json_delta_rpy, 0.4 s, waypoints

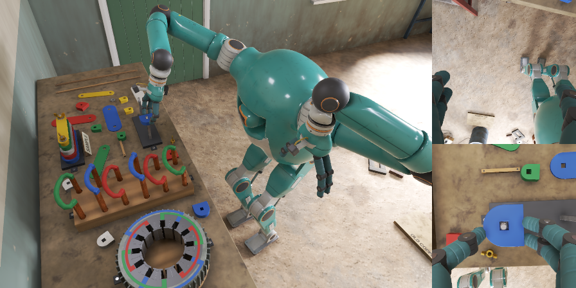R 469 -217 126, 30 -4 -95, -13 -99 0, 43, tips 0 -30 145, 12 30 146, -12 30 146. L 269 357 271, 0 0 -100, 0 -100 0, 126, tips 0 75 145, 12 -74 147, -12 -74 147. Base. Camera 739 648 846, -40 -59 -70, -85 53 3

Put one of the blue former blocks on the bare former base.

{"right": {"position": {"x": -0.1, "y": 0.4, "z": -40.4}, "rotation": {"roll": -0.2, "pitch": 0.4, "yaw": -0.4}, "grip": 0.23, "thumb": {"thumb_x": 0.0, "thumb_y": 15.6, "thumb_z": -4.5}, "index": {"index_x": 0.0, "index_y": -12.9, "index_z": -3.0}, "middle": {"middle_x": 0.0, "middle_y": -12.7, "middle_z": -2.9}}, "left": {"position": {"x": 0.0, "y": -0.1, "z": 0.0}}}
